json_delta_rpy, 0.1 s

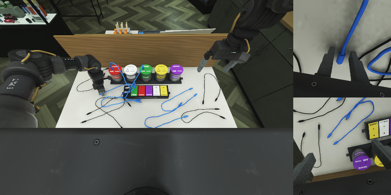R 432 -301 371, 0 0 -100, 0 100 0, 110. L 510 362 17, -10 19 -98, -89 -46 0, 28. Base. Head 0 63. Camera 114 0 707, 46 0 -89, 0 -100 0

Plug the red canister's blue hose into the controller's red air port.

{"left": {"position": {"x": -0.4, "y": 0.4, "z": 0.3}, "grip": 0.00}}
